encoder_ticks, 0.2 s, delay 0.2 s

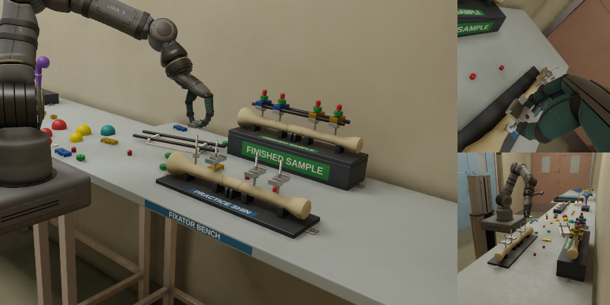R joints -61 26 -100 117 -2 42 53, 372 -243 160, 1 0 -100, 9 -100 0, 18, tips 13 22 104, 20 52 105, 5 53 105. Torso joints 529. Base. Camera -409 -929 423, 76 57 -31, 62 -78 7
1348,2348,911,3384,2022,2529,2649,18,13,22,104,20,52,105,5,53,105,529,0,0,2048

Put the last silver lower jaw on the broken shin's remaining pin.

1397,2367,934,3392,2023,2529,2672,3,14,34,102,19,46,103,5,49,104,529,0,0,2048
